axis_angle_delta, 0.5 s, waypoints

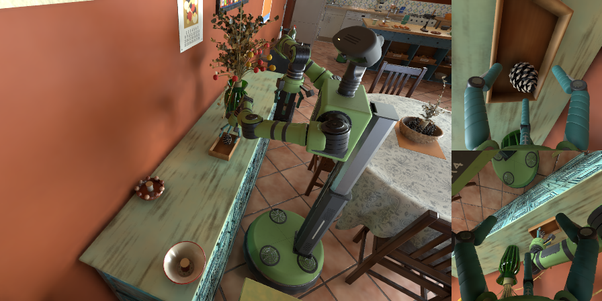R 256 -1 342, 0 0 -100, 0 100 0, 102. L 525 -53 57, 30 19 -93, 65 67 35, 91. Camera 238 922 830, 22 -73 -65, -94 -34 7

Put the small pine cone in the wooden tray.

right position: 0.0 0.0 0.0
left position: -9.1 -0.1 7.2; gripper: 10.2
